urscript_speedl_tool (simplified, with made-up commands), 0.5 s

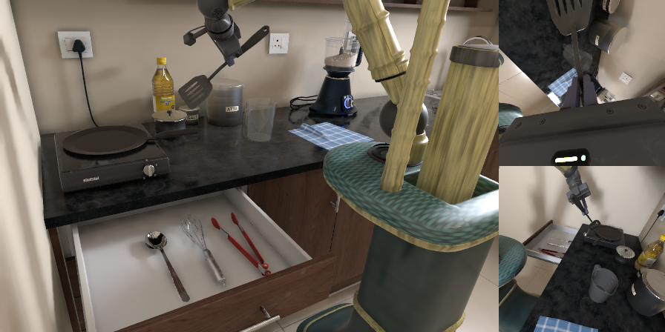R -51 156 1042, 14 68 72, -54 -56 63, 8. Camera 620, 2 43 90, 100 -4 0

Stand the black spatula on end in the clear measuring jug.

speedl(in_tool([-0.166, 0.113, 0.144, -0.04, -0.30, -0.65]), a=5)
rq_move(255)
